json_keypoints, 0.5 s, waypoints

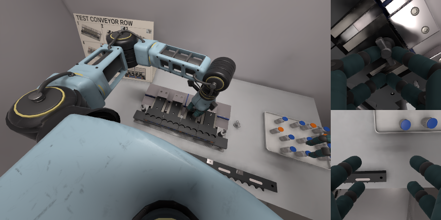R 381 -369 195, 0 0 -100, 20 -98 0, 56, tips 19 -36 131, 19 36 131, -19 36 131, -19 -36 131. L 360 21 108, 0 0 -100, 91 -42 0, 9, tips 18 13 129, 19 -13 129, -19 -6 127, -19 7 127. Base. Camera 106 31 549, 38 23 -90, 52 -86 0
{"right": {"points": [381.4, -368.9, 315.2, 373.8, -331.6, 195.2, 388.8, -406.2, 195.2], "thumb": [18.6, -36.2, 131.2], "index": [18.6, 36.0, 130.8], "middle": [-18.6, 36.2, 130.8], "ring": [-18.6, -36.0, 130.7]}, "left": {"points": [359.4, 20.2, 228.0, 372.7, 14.6, 108.0, 346.3, 26.8, 108.0], "thumb": [18.5, 12.8, 129.1], "index": [18.6, -12.5, 129.3], "middle": [-18.6, -6.0, 127.1], "ring": [-18.6, 6.7, 127.3]}, "base": [0.0, 0.0, 0.000]}

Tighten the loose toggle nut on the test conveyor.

{"right": {"points": [381.5, -368.9, 315.1, 373.9, -331.5, 195.1, 388.9, -406.4, 195.1], "thumb": [18.6, -35.8, 131.2], "index": [18.6, 36.6, 130.8], "middle": [-18.6, 36.4, 130.8], "ring": [-18.6, -36.7, 130.7]}, "left": {"points": [349.0, 39.5, 228.6, 348.6, 29.8, 108.6, 350.3, 49.8, 108.6], "thumb": [18.6, 0.3, 123.8], "index": [18.6, 9.9, 118.2], "middle": [-18.6, 9.1, 118.9], "ring": [-18.6, -8.8, 119.1]}, "base": [0.1, 0.1, 0.000]}
